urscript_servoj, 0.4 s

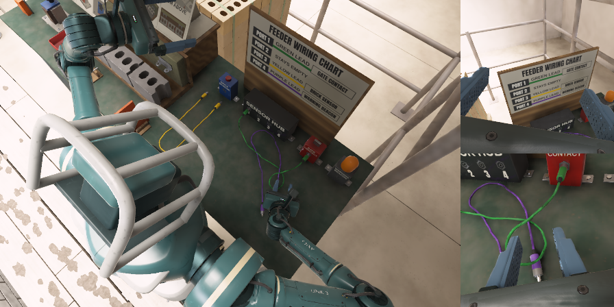R joints 76 59 -124 131 -16 -51 -80, 414 -157 85, 75 34 -56, 41 -91 0, 38. L joints 88 63 -21 131 -101 87 26, 388 228 593, 91 -35 -23, -40 -87 -27, 110. Torso joints 480. Base. Camera 57 -216 1071, 30 26 -92, 66 -75 0
servoj([1.3263, 1.0312, -2.1669, 2.2860, -0.2777, -0.8892, -1.4032]) # right
rq_move(166) # right
servoj([1.5327, 1.0981, -0.3641, 2.2921, -1.7604, 1.5195, 0.4587]) # left
rq_move(0) # left
set_torso([0.480])
set_base([0.000, 0.000, 0.0000])

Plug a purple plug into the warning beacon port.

servoj([1.2344, 1.1123, -2.1753, 2.3302, -0.4207, -0.8293, -1.4298]) # right
servoj([1.5299, 1.0998, -0.3638, 2.2945, -1.7614, 1.5182, 0.4598]) # left
set_base([0.000, 0.000, 0.0001])
